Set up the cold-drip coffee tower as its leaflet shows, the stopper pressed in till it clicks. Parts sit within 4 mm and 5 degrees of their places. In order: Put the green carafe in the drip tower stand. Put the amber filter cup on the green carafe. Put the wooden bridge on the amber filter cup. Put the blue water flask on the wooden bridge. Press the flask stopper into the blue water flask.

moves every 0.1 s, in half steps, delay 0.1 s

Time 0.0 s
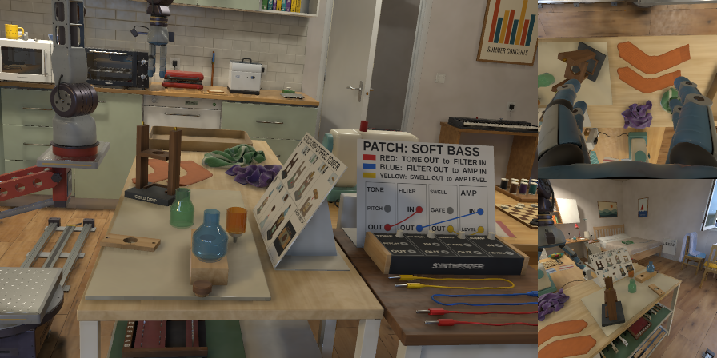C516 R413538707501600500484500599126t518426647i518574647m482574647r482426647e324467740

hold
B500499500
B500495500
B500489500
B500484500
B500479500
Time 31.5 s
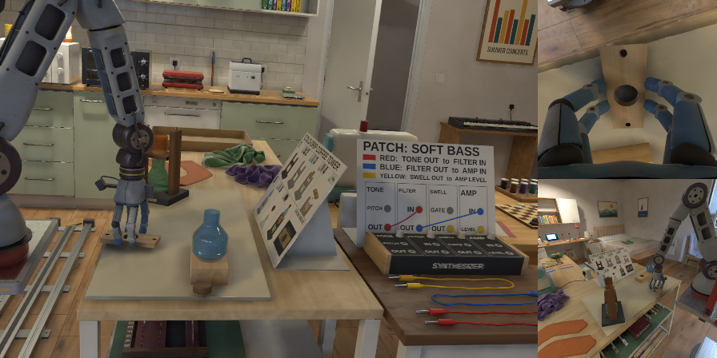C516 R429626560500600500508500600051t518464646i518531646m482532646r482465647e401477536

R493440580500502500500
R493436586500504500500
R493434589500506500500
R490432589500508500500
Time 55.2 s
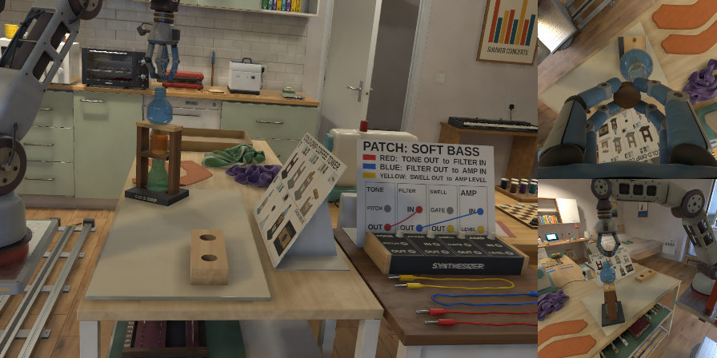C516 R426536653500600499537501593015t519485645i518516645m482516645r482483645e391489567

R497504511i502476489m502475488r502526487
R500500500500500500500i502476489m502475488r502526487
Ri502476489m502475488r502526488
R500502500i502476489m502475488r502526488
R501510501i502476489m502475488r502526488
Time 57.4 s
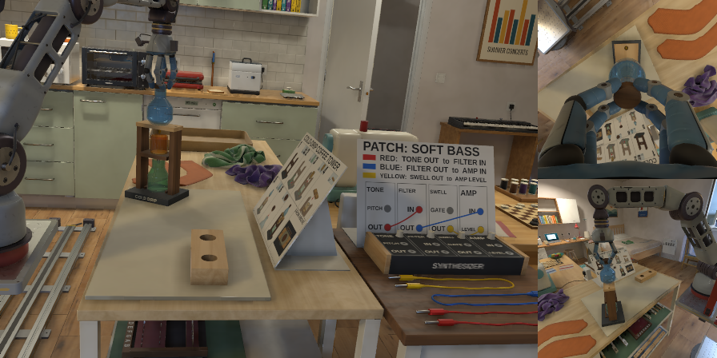C516 R424543657501600501536499593016t519485645i518516645m482517645r482483645e391491569

Rt500499500
R500504500i500500499m500500499r500499499
Rt500497500i500502500m500502500r500498500
Rt499492500i500507500m500507500r500493500
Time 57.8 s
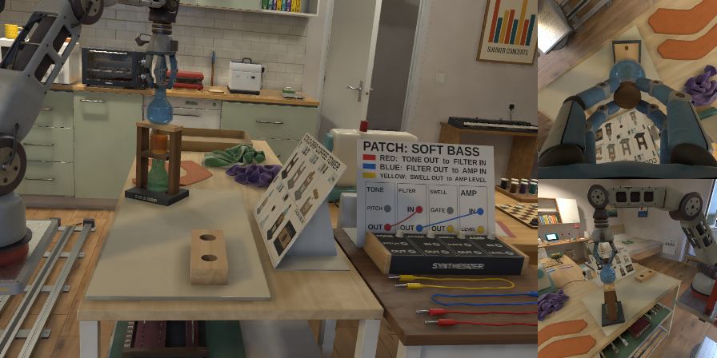C516 R424543657501600501536499593020t520482646i518518645m482519646r482481645e391491569

Rt499486501i500513501m500513501r500487501
Rt499485501i500516501m500516501r500485501
Rt500487501i500514501m500514501r500487501
R500498500t500490500i500511500m500511500r500489500
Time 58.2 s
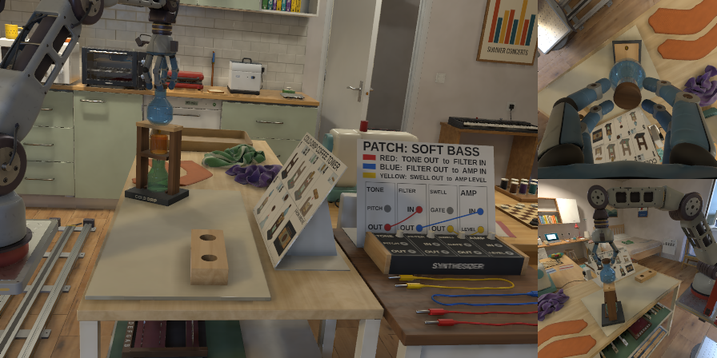C516 R424544657501600500536499593048t519468646i518532646m482532647r482468646e391491569

R500492500i500507500
R500468500
R499444499
R495432489
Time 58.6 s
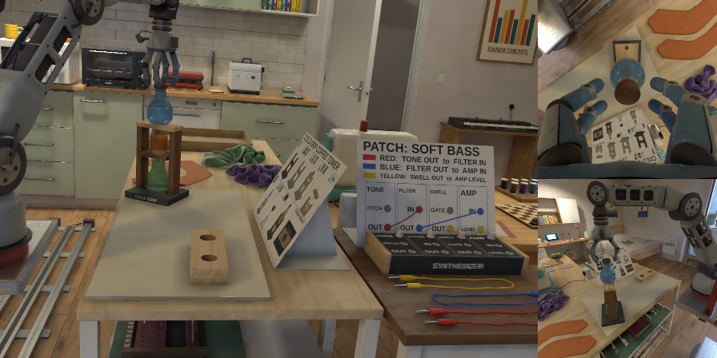C516 R424539657501600501536499593064t519460646i518540647m482540647r482460646e391491570

R490430471
R479432446
R471438426
R471448426
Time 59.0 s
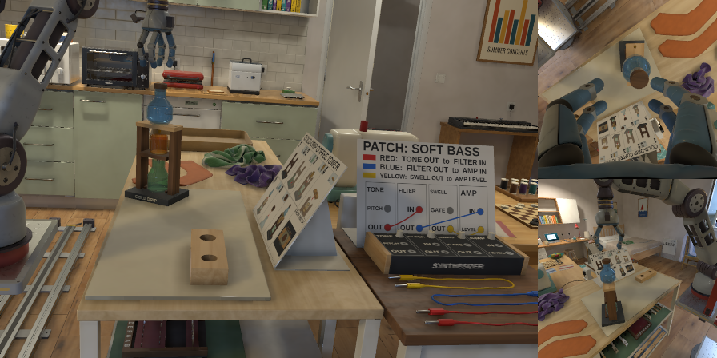C516 R421525649501600501535499593064t519460646i518540647m482540647r482460646e390488566

R476460440
R487478466
hold
hold
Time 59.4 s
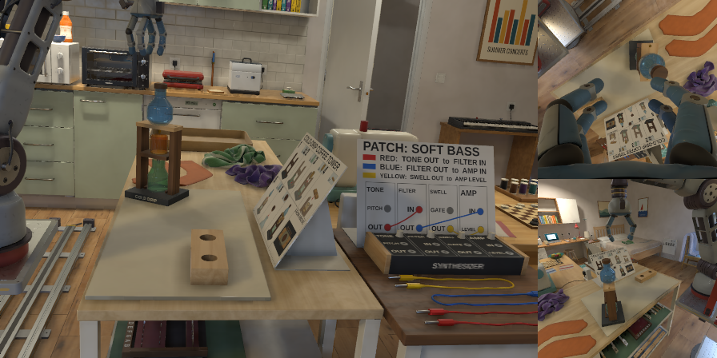C516 R417518639501600501535499593064t519460646i518540647m482540647r482460646e385479553

hold
hold
hold
hold
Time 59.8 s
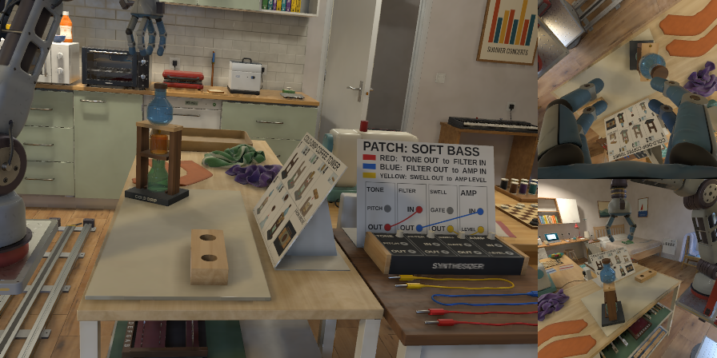C516 R417518639501600500535499593064t519460646i518540647m482540647r482460646e385479553

hold
hold
hold
hold
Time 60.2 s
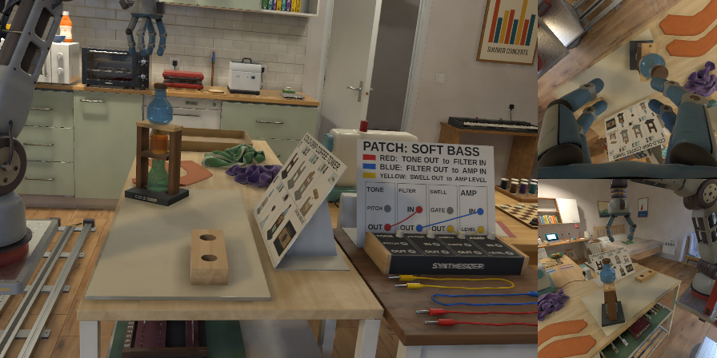C516 R417518639501600500535499593064t519460646i518540647m482540647r482460646e385479553

done
